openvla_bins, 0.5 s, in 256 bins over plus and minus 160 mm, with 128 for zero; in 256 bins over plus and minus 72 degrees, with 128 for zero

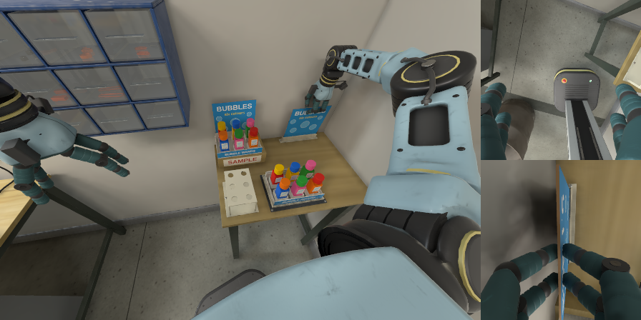R 312 -221 704, -4 48 88, 17 87 -47, 0, tips 19 -7 130, 19 8 131, -19 8 131, -19 -6 130. L -306 34 315, 0 65 76, 89 -34 30, 112, tips 19 66 131, 19 -66 131, -19 -66 131, -19 66 131. Base. Camera 577, 0 -65 -76

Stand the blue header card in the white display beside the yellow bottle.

128 126 98 113 130 127 0 128 128 128 128 128 128 128 128 128 128 127 128 128 128 128 128 128 128 255 128 128 128 128 128 128 128 128 128 128 128 128 128 128 128
